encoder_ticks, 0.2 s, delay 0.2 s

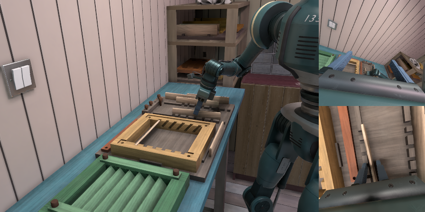R joints -7 47 -17 135 24 -98 71, 325 -298 57, 28 -18 -94, -53 -85 0, 27. L joints 82 43 -8 143 -89 84 67, 284 101 574, 60 -78 -18, -71 -62 35, 110. Torso joints 486. Base. Camera 713 720 529, -19 -90 -38, -97 22 -4
1965,2580,1854,3584,2316,929,2858,27,2981,2543,1955,3675,1038,3006,2807,110,486,0,0,2048

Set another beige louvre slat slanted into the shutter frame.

1963,2583,1855,3585,2318,932,2854,0,2981,2543,1955,3675,1038,3006,2807,110,486,0,0,2048
